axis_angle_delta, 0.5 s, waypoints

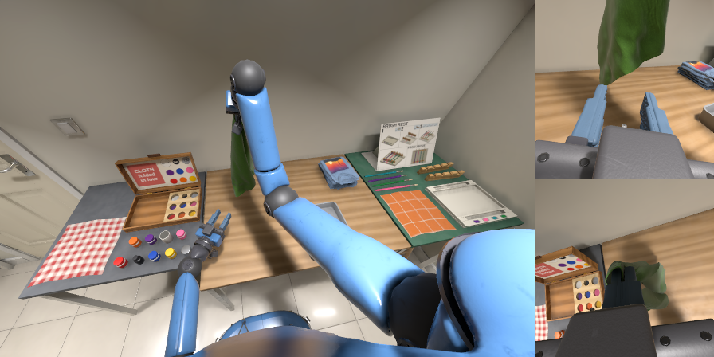R 693 -22 535, 66 12 -74, -3 -98 -19, 2. L 531 98 188, 86 -51 -3, -51 -86 -1, 41. Base. Camera 108 -14 845, 66 -12 -74, -18 -98 0

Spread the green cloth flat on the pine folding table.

right position: 0.4 0.3 -0.2; rotation: 0.63 0.22 -0.75 19.3; gripper: 0.0
left position: 0.2 -0.4 -0.7; rotation: -0.19 -0.29 0.94 2.3; gripper: 3.8
base: 0.0 0.0 0.0
